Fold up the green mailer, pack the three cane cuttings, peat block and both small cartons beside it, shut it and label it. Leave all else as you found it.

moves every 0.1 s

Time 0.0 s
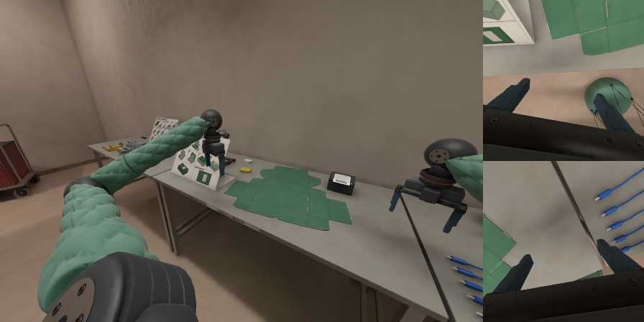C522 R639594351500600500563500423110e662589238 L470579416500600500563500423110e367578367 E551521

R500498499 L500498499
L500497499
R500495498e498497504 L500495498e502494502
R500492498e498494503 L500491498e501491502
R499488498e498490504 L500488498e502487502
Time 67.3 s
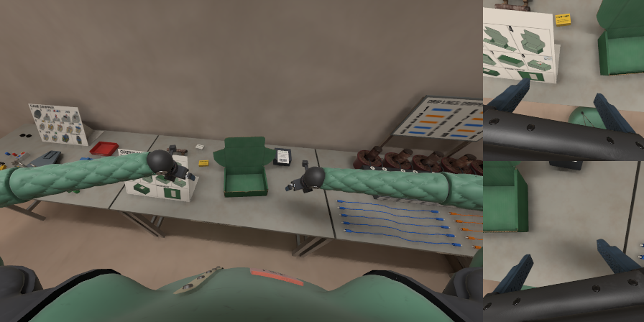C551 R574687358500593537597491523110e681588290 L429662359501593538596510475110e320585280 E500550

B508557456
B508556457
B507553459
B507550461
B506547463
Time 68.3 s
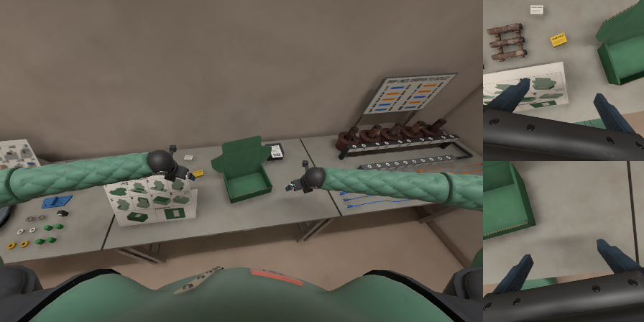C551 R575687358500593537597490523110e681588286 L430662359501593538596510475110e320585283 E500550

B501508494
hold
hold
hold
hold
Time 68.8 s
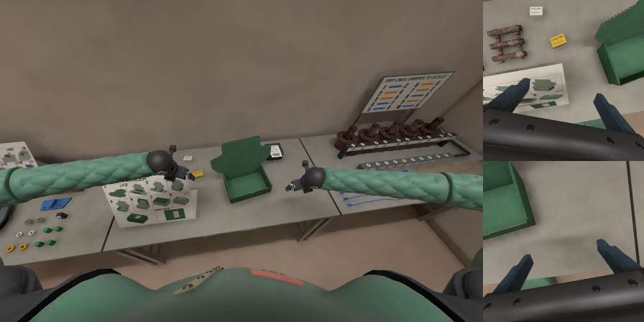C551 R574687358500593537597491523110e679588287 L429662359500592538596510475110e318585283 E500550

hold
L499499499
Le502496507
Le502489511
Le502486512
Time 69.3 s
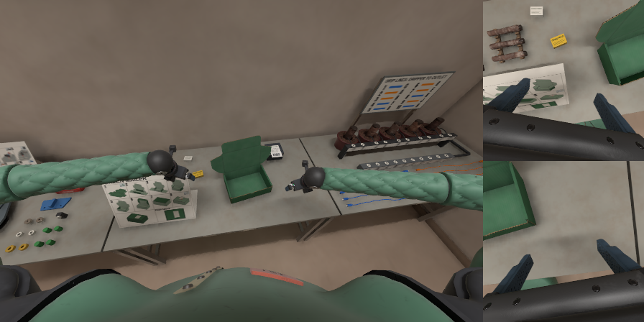C551 R574687358500593537597491523110e680588287 L430662359501592538596510475110e319583285 E500550

Le502486512
Le502486512
Le502488511
Le503487512
Le503486512
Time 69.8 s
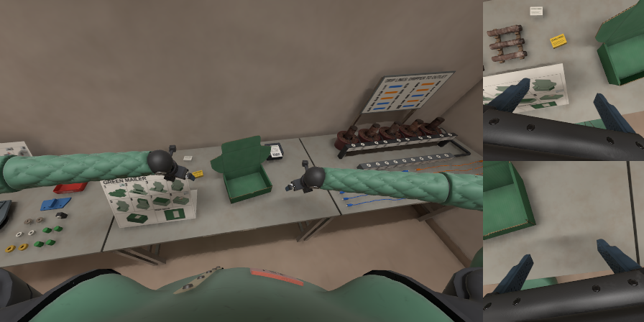C551 R574687358500593537597491524110e679588287 L429662359501592538596510475110e318574289 E500550

Le504487512
Le504485513
Le504485513
Le505486513
Le505486513
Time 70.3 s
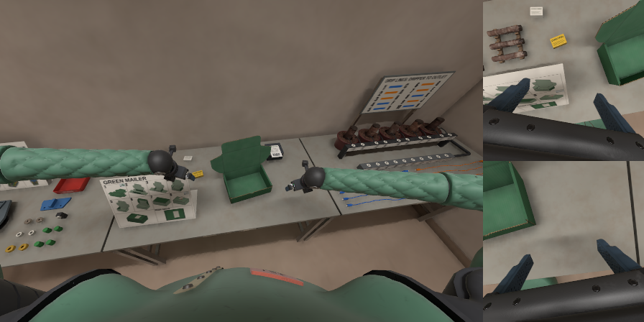C551 R574687358500593537597491523110e679588286 L429662359501592538596510475110e320566294 E500550

Le506484514
Le506483514
Le506485513
Le508484515
Le508483515
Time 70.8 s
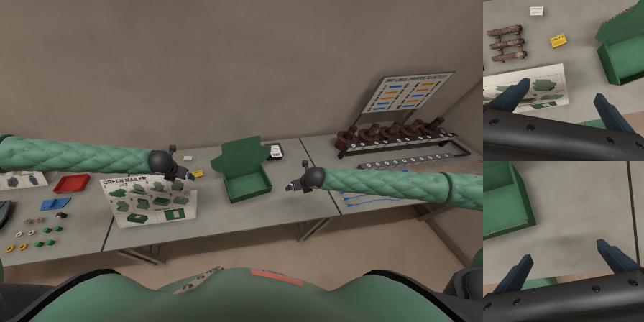C551 R574687358500593537597491524110e679588286 L430662359501592538596510475110e322557299 E500550

Le508482515
hold
hold
hold
L480494516498508502500e491505484
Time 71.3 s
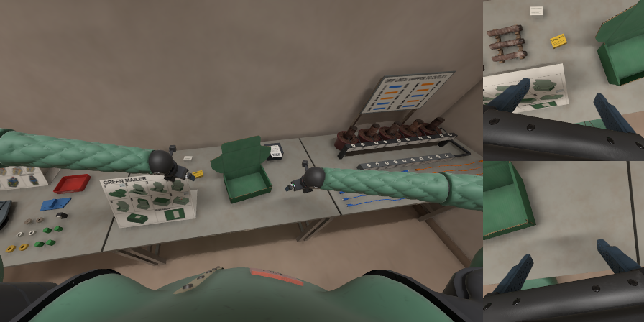C551 R574687358500593537597491524110e679588286 L429662359501592538596510475110e323553301 E500550

L459490532495516503500e483506468
L449493537494519503500e486497474
L449498537494521504460
L450508536494522505460e499499498
L452518533493523505460e502507503
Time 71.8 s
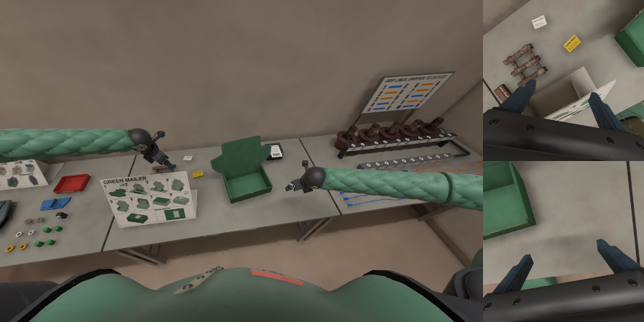C551 R574686358500593537597491524110e680588287 L402662380506597525577511438080e317552289 E500550

L454529528493523505460e506508513
L458536523494522505475e510505521
L461544519495521504500e514511527
L464547515495519504500e515514528
L467550511495519504500e518519531
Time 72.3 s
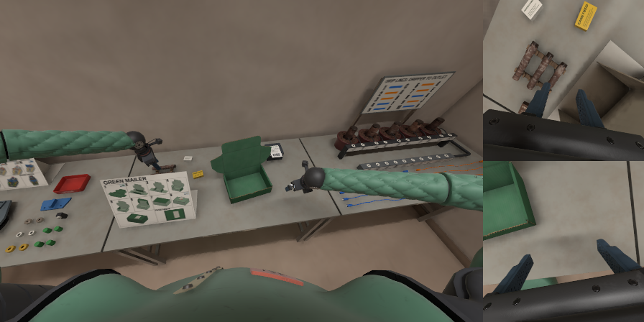C551 R574687358500593537597491523110e680588286 L380686392506599511547507412045e321557296 E500550

L469554508495519505500e520524532
L473555506496518505500e522525532
L476558503495517504500e524530532
L483557501496514503500e525534530
L490555498498510503500e525536527
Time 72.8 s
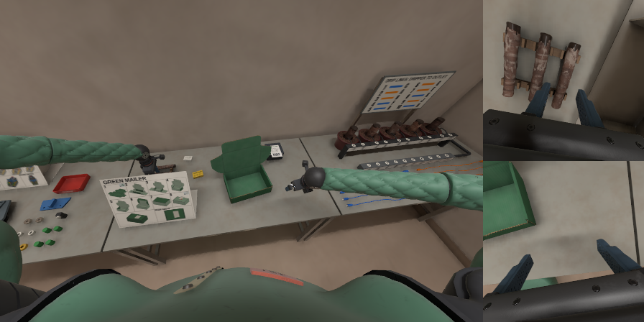C551 R574687358500593537597491524110e680588286 L367714395502600501519501402045e331571310 E500550

L496534498499506502500
L499510498
hold
hold
hold
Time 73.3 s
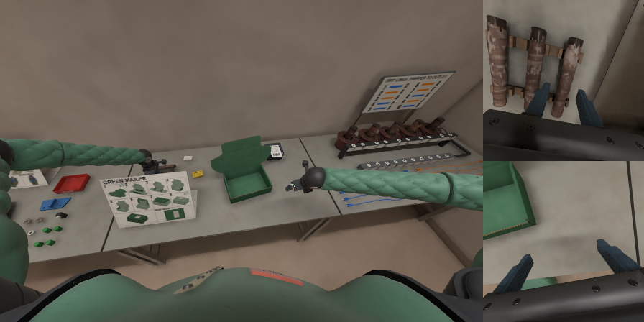C551 R574686357500593537597491523110e680588286 L366724394500600500514500401045e334576313 E500550

hold
L501499500
L501498501
hold
hold
hold
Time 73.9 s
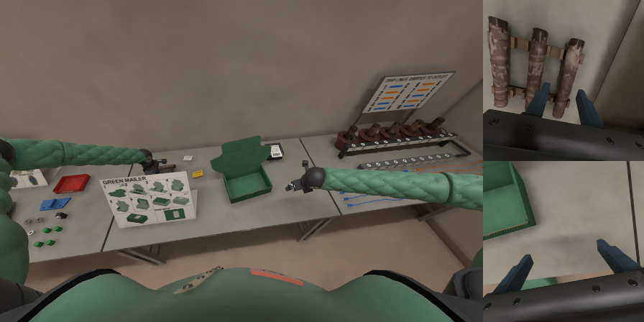C551 R574686357500593537597491524110e680588286 L366724395500600500514500401045e334576313 E500550

L503511497e506519501
L505523495e509528501
L503520496
L502509499501500500475
L502502499
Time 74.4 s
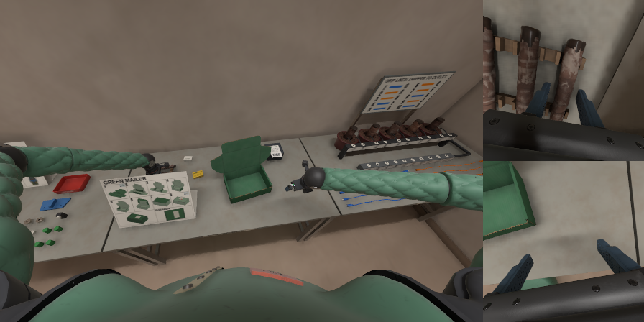C551 R574687358500593537597491523110e680588286 L367732394500600500514500401045e336584313 E500550

L501500498
hold
hold
hold
L501494498500500500492
L501476498
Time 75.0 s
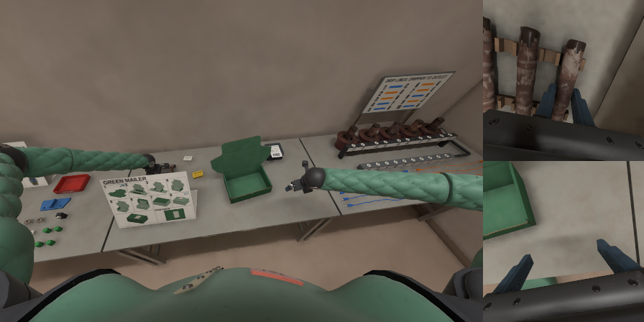C551 R574687357500593537597491523110e680588286 L367732394500600501514501401027e335584312 E500550

L500460499e491481495
L500469499
L501487498
hold
L500499500
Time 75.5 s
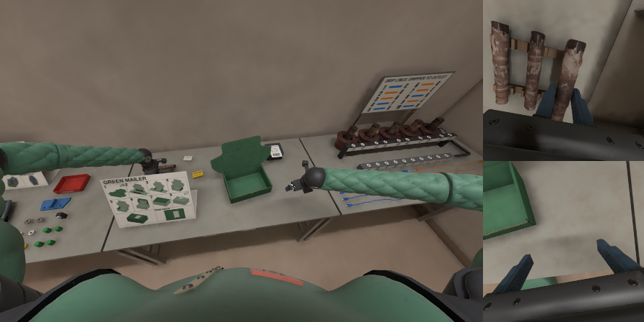C551 R574687358500593537597491523110e680588286 L367721394500600501514501401027e331577310 E500550

hold
hold
L519478502501499500500
L538458505503499501500
L546450505504499501500e503478510
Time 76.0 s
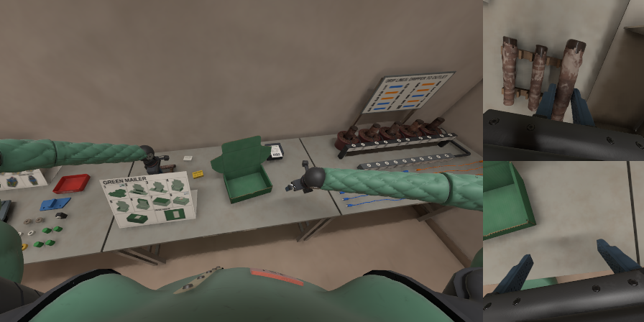C551 R575687357500593537597490523110e680588285 L376713395500600503515503401027e331573309 E500550

L546452502503499501500
L545453501503499501500
L545455499503499501500
L546456497504498501500e507487511
L548457496504498500500e509485514
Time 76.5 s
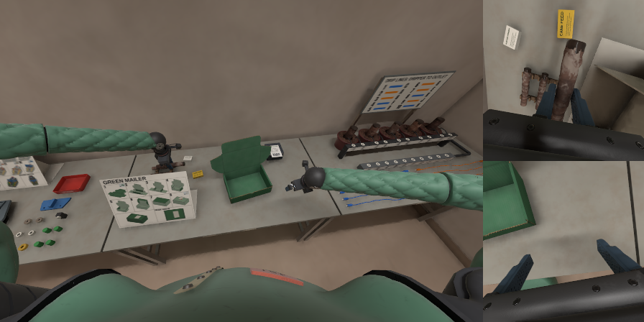C551 R574687358500593537597491523110e679588286 L400688395497599510518510402027e330563311 E500550

L549459494504499500500e512488517
L550463491504499501500e514490519
L552466490504498501500
L555471490504498501500
L558477489505498501500e526498530
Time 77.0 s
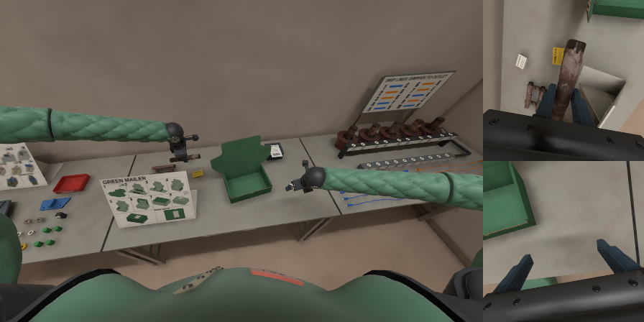C551 R574686358500593537597491523110e679587286 L428668392495598518521518404027e336556319 E500550

L560483489505499501500e532498535
L560492490505499501500e538503538
L562500491505498501500e544512540
L560507493505498501500e548518539
L560516495505498501500e553522539
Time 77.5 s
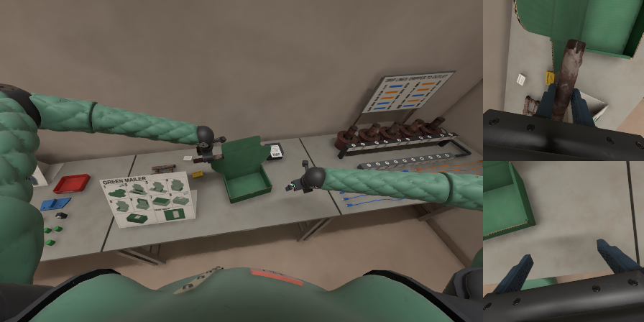C551 R574687357500593537597491523110e679588286 L461666387492596527523528407027e356559338 E500550

L557523498505498501500e555524536
L552529501505499501500e554530530
L548534505506499500500e553532525
L545539508506498500500
L541542512505498501500
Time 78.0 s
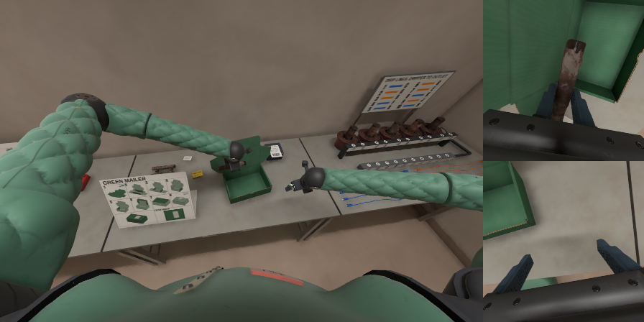C551 R574687357500593537597491523110e678588286 L490684389489593535526537411027e385575353 E500550

L536544516505499501500
L532547520505499500500e549537508
L525548521505499500500e545535504
L513547513e534534499
L502547504501500500500e522533495
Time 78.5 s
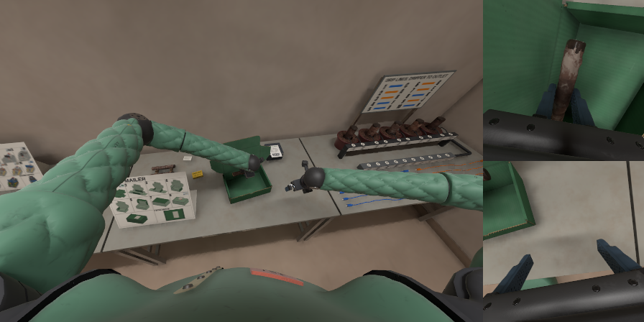C551 R573687357500593537597491523110e678588286 L506711398487590542527544414027e407594356 E500550

L497547500e517533492
L496545499e517531492
L496532500
L497519501
L497508505
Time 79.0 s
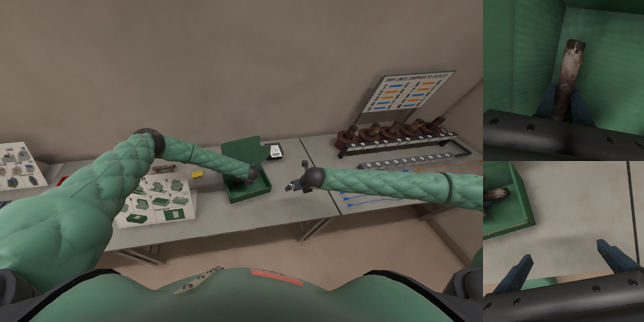C551 R573687357500593537597491523110e678588286 L505731399487590542527544414027e413606353 E500550

L496504508500500500514
L496500507500500500505
hold
hold
hold
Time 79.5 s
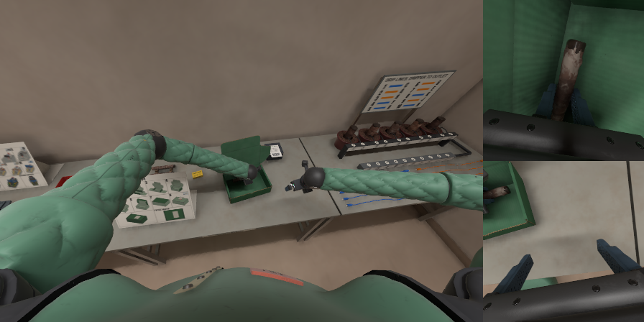C551 R573687357500593537597491523110e678588286 L504732401487590542527544414032e413607353 E500550

hold
hold
hold
L500478495
L501458493e494478508
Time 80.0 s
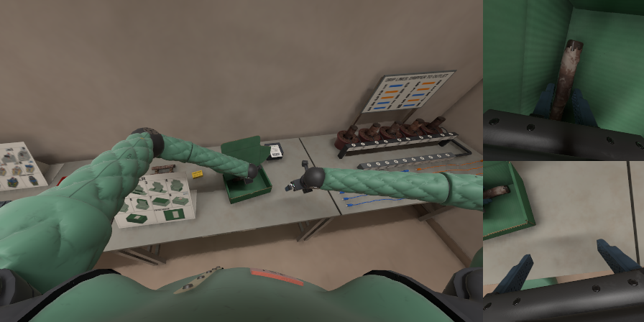C551 R573687357500593537597491524110e678588286 L505726400487590542527544414032e412605353 E500550

L500457496e495476508
L499465497e496482506
L499471498e498485505
L497469497
L483466485498500500500
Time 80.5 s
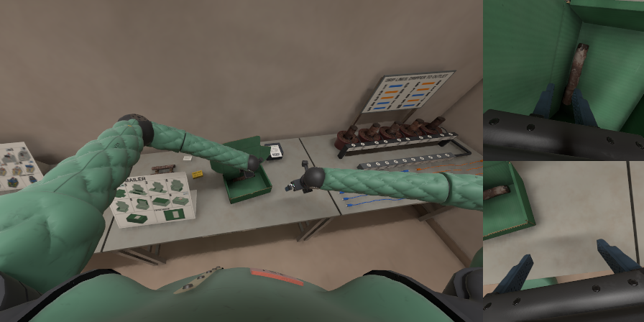C551 R573687357500593537597491523110e678588286 L504708398487590542527544414032e406593356 E500550

L467464471496501499500
L459463466495501498500e454475491
L455462467494501499500e453471489
L454464472494502499500e453470486
L452465477493502499513
